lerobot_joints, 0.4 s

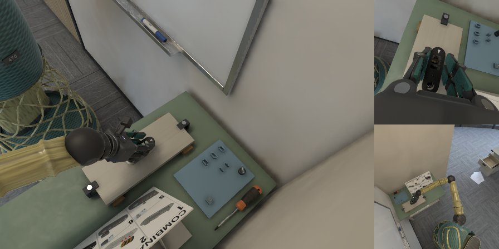R joints 113 43 64 110 111 39 -13, 749 -25 880, 21 58 -79, 94 -34 0, 35. Torso joints 479. Base. Camera 971 -269 1595, -17 46 -87, 87 49 10
{"j1.pos": 113.2, "j2.pos": 43.1, "j3.pos": 64.5, "j4.pos": 110.1, "j5.pos": 111.0, "j6.pos": 38.5, "j7.pos": -12.9, "grip.pos": 31, "t1.pos": 478.6, "forward.pos": 0.0, "left.pos": 0.0, "turn_left.pos": 0.0}

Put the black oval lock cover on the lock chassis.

{"j1.pos": 112.6, "j2.pos": 43.0, "j3.pos": 64.2, "j4.pos": 110.0, "j5.pos": 110.6, "j6.pos": 38.0, "j7.pos": -13.2, "grip.pos": 0, "t1.pos": 478.6, "forward.pos": 0.0, "left.pos": 0.0, "turn_left.pos": 0.0}
